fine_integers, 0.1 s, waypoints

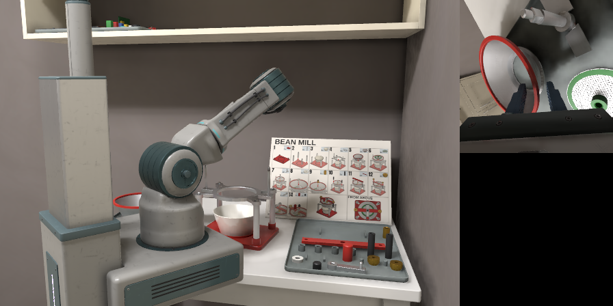R 227 423 68, -12 59 -80, 15 -78 -60, 35. Base. Camera -402 -861 495, 58 80 -17, 81 -59 0
22660,42333,6807,-24848,-2449,911,3501,0,0,0

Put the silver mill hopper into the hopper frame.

22662,42404,6831,-24840,-2552,948,1,73,3,3
